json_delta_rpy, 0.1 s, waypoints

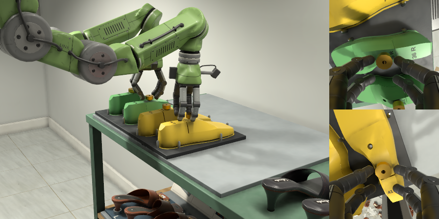R 551 -175 107, -6 3 -100, -40 -92 0, 32, tips 18 -24 147, 18 24 147, -18 23 146, -18 -23 146. L 576 72 107, 2 6 -100, -95 31 0, 31, tips 19 23 146, 18 -24 147, -18 -23 147, -18 23 146. Base. Camera -124 -1114 474, 52 80 -29, 84 -54 0

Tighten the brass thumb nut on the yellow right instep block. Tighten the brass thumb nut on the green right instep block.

{"right": {"position": {"x": -1.5, "y": -9.7, "z": 0.4}, "rotation": {"roll": 0.3, "pitch": 0.2, "yaw": 32.4}, "grip": 0.17, "thumb": {"thumb_x": 0.0, "thumb_y": 5.0, "thumb_z": 0.0}, "index": {"index_x": 0.0, "index_y": -5.0, "index_z": 0.0}, "middle": {"middle_x": 0.0, "middle_y": -4.0, "middle_z": 0.0}, "ring": {"ring_x": 0.0, "ring_y": 4.0, "ring_z": 0.0}}, "left": {"position": {"x": -8.9, "y": 0.2, "z": 0.2}, "rotation": {"roll": 0.1, "pitch": 0.0, "yaw": 33.1}, "grip": 0.16, "thumb": {"thumb_x": 0.0, "thumb_y": -5.4, "thumb_z": 0.2}, "index": {"index_x": 0.0, "index_y": 6.0, "index_z": 0.0}, "middle": {"middle_x": 0.0, "middle_y": 5.0, "middle_z": 0.0}, "ring": {"ring_x": 0.0, "ring_y": -4.0, "ring_z": 1.0}}, "base": {"forward": -0.3, "left": 0.1, "turn_left": 0.0}}
